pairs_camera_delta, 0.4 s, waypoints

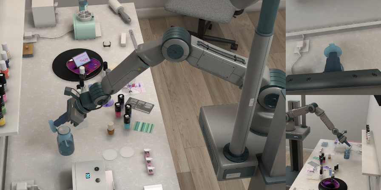R -329 108 1840, -77 51 39, -9 -69 72, 0. Camera 1514, 2 -73 -69

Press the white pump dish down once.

position x=+25 y=+18 z=+17 rotation rx=+0.3 ry=+1.6 rz=-1.8
